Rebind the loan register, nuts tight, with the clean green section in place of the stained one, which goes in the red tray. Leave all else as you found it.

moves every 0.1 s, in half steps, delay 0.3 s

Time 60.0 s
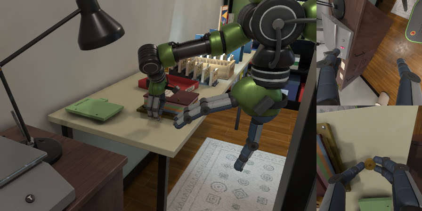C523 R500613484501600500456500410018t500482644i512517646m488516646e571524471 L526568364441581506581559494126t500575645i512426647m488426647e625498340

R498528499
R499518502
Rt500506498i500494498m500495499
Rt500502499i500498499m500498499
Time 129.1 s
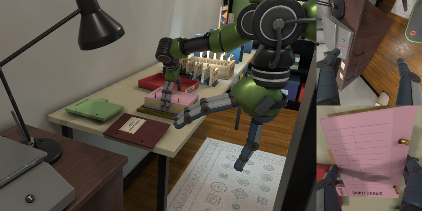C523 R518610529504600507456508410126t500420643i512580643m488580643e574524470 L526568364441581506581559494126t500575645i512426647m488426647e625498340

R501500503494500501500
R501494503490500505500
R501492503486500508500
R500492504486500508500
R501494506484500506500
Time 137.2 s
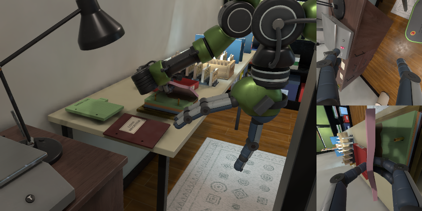C523 R514592522535558573475582448007t500490641i512514644m488514644e558523472 L526568364441581506581559494126t500575645i512426647m488426647e625498340

Rt500512495i500487495
hold
Rt500513494i500486494m500487494
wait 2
R499492502
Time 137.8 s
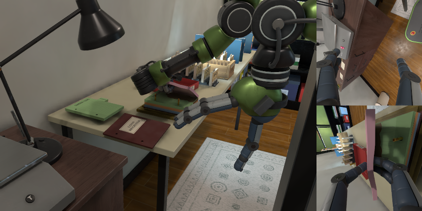C523 R514592522535558573475582448006t500490642i512513645m488513645e558523471 L526568364441581506581559494126t500575645i512426647m488426647e625498340

R500480500497498501500
R498458496496496502500
R495442492494492501500
R490436482493486503500
R484440469491478504500
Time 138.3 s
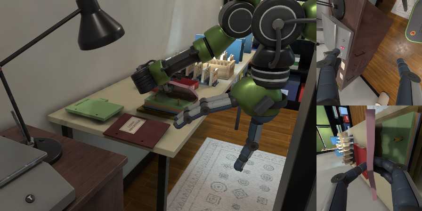C523 R514590521535558573475581447006t500490642i512513645m488513645e559523471 L526568364441581506581559494126t500575645i512426647m488426647e625498340

R474452451490470505500
R465464435488466504500
R460480420489468502500
R459492412490474501500
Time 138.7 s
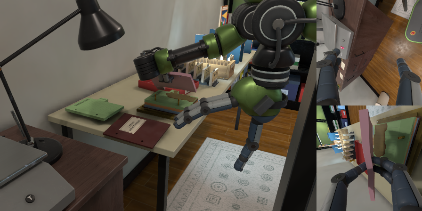C523 R512580518528562573478578442006t500490642i512513645m488513645e570524471 L526568364441581506581559494126t500575645i512426647m488426647e625498340

R457502407490478501500
R457508407489482502500
R461524416486486503500
R466540431482494503500
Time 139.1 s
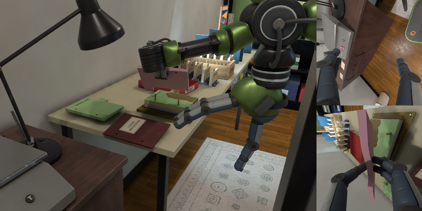C523 R504575502512568572489573433006t500490642i512513645m488513645e575524471 L526568364441581506581559494126t500575645i512426647m488426647e625498340

R475560453477506502500
R482572472475516503500
R486572481476522504500
R485564483479522503500
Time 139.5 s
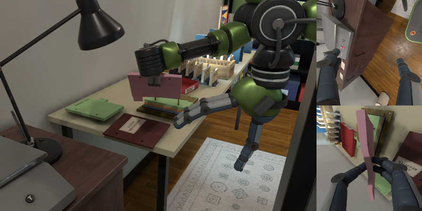C523 R497579488506574567493567426006t500490642i512513645m488513645e569524470 L526568364441581506581559494126t500575645i512426647m488426647e625498340

R480554475482520503500
R477546469483518504500
R474544467483516504500
R474542467483516504500
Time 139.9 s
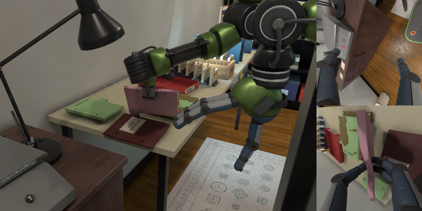C523 R495590483511582557484558420006t500490642i512513645m488513645e562523467 L526568364441581506581559494126t500575645i512426647m488426647e625498340

R473542471482516505500
R473540476479516508500
R474542481477514509500
R475542487475514510500
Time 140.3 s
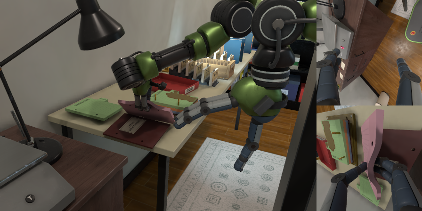C523 R491598477515587547474550417006t500490642i512513645m488513645e552521464 L526568364441581506581559494126t500575645i512426647m488426647e625498340

R480540490475512510500
R484536495474510512500
R489528498479508510500
R494520501484504506500
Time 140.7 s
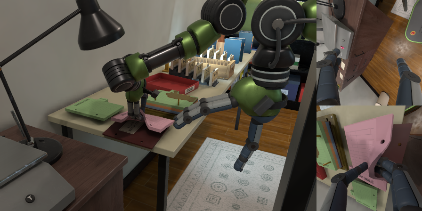C523 R486606473514593533463536414006t500490642i512513645m488513645e544519463 L526568364441581506581559494126t500575645i512426647m488426647e625498340

R498512503491502504500
R500510504t500508497i500488495m500489496
R501508503496500502500t500502500i500495499m500496499
R499508502495500504500t500498501i500500499m500500499
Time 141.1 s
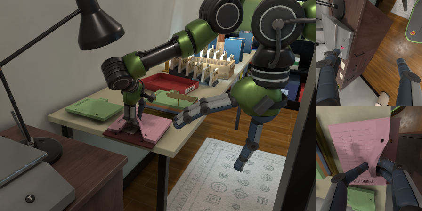C523 R483610471510597521458523412005t500492640i512514646m488514645e544519465 L526568364441581506581559494126t500575645i512426647m488426647e625498340

R500510500493500503500t500496501i500501499m500501499
R498508499493500503500t500495501i500502499m500502499
R499506497492500502500t500494501i500503499m500503499
R498504496492500505500t500482503i500514500m500513500
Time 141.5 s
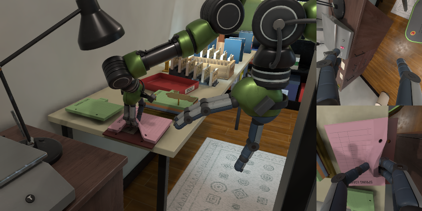C523 R483611471509598519457521412007t500492640i512516647m488516646e545520465 L526568364441581506581559494126t500575645i512426647m488426647e625498340

R499506497492500505500t500468504i500525500m500524501
R499506497492500505500t500468503m500523501
R499504497491500504500t500484502i500512500m500513501
R498504496491500504500t500497501i500502500m500503500
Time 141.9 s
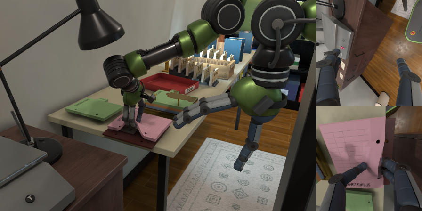C523 R483612470507599514457516411019t500484641i512521646m488521645e546520465 L526568364441581506581559494126t500575645i512426647m488426647e625498340

R497504498492500505500
R497506498493500503500
Rt500501500m500499500
hold
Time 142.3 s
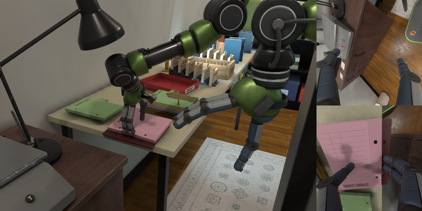C523 R482612469505600509457510410065t500458645i512540646m488540647e548520466 L526568364441581506581559494126t500575645i512426647m488426647e625498340

hold
hold
R505492508t500492500i500509500m500508500
R508484517t500496500i500505500m500504500
R519472538t500488500i500512500m500512500
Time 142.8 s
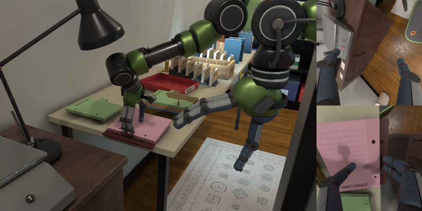C523 R482613468504600507456508410063t500460646i512539646m488539647e548521466 L526568364441581506581559494126t500575645i512426647m488426647e625498340

R527466558t500483500i500516500m500517500
R537464576t500477500i500524500m500524500
R542464586t500473498i500523499m500523499
R546466588t500473492i500528492m500527492
